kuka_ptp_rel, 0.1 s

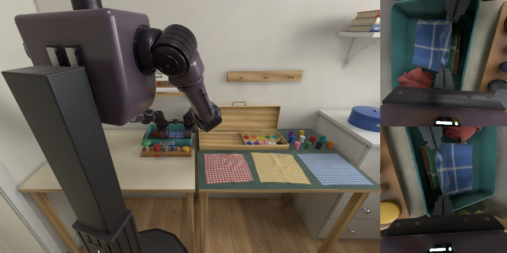R joints 29 13 -44 55 -32 -37 -35, 575 -65 850, 34 23 -91, 89 22 39, 2. L joints 19 12 -47 67 -9 -52 -15, 539 56 848, 42 -4 -91, -86 -34 -38, 2. Torso joints 937. Base. Camera -370 -418 1482, 83 29 -48, 32 -95 -2

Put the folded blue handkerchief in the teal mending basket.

R: PTP_REL {A1 0.81, A2 -0.74, A3 0.52, A4 -1.39, A5 -1.40, A6 -0.58, A7 0.27}
R: GRIP(16.2)
L: PTP_REL {A1 0.12, A2 -0.70, A3 1.44, A4 -0.63, A5 -1.78, A6 -0.57, A7 0.06}
L: GRIP(16.3)
